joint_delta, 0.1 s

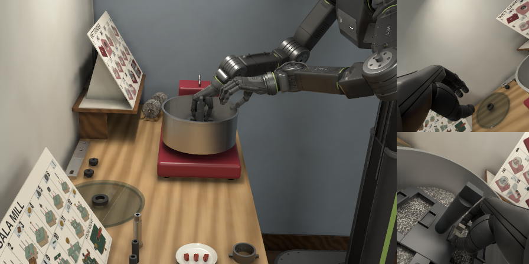R joints 27 6 -43 77 -2 -63 56, 564 -24 150, 2 14 -99, 99 -15 0, 12, tips 12 22 104, 13 55 106, 5 37 52, -9 36 47, -18 35 43. L joints 35 65 -73 126 -25 -59 96, 500 230 302, 57 0 -82, -82 0 -57, 22, tips 12 -22 104, 18 -57 106, 3 -57 106, -11 -58 102, -23 -59 92. Torso joints 921. Base. Camera 639 1555 795, -4 -91 -40, -100 2 5

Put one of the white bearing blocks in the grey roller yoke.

R500500500501500499500503t500498500i500503500r500500500l500500500 Li500500500m500500500l499500500 B500500500
